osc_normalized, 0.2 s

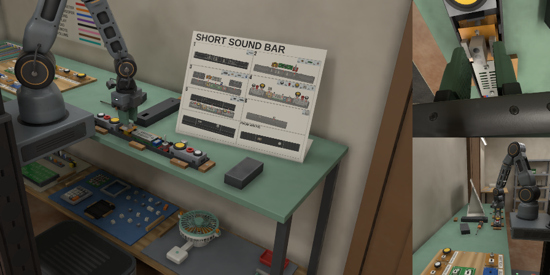R 275 -162 68, 0 0 -100, 100 2 0, 28. Base. Camera -635 -1152 695, 72 52 -46, 60 -80 4

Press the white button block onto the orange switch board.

[0.001, 0.005, -0.042, -0.013, 0.000, -0.002, 0.41, 0.000, 0.000, 0.000]
